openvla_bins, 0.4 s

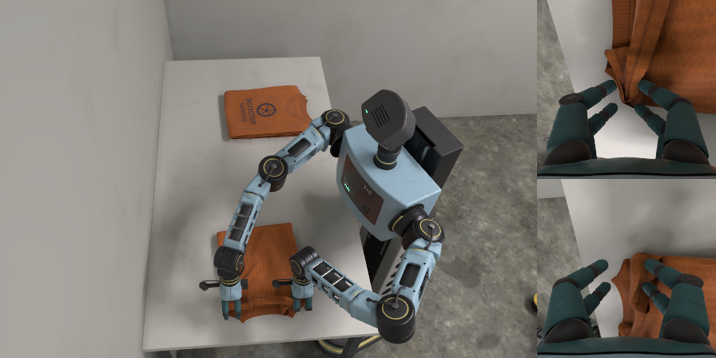R -114 401 1522, 0 78 62, -9 -62 78, 46, tips 18 -31 131, 19 31 130, -19 31 131, -19 -31 131. L 100 388 1542, -1 70 71, -9 -71 70, 27, tips 19 23 131, 19 -20 130, -19 -21 131, -19 20 130. Base. Camera 1492, 3 -61 -79

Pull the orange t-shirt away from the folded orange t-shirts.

128 123 121 124 128 127 105 128 128 128 128 128 129 128 128 128 128 128 128 128 123 119 123 128 128 60 128 128 128 128 128 128 128 128 128 128 129 128 128 128 128
